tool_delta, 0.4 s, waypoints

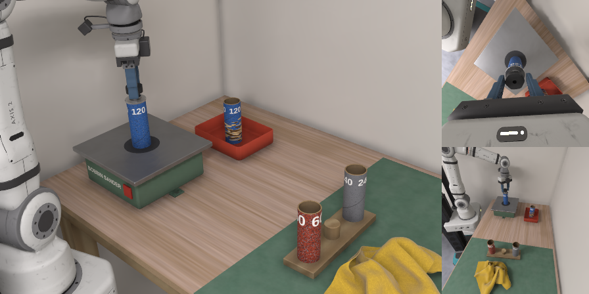R -223 540 1230, 0 100 -1, -6 1 100, 46. Camera 773, -3 50 87, 100 6 0

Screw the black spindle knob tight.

R500500500499500415481
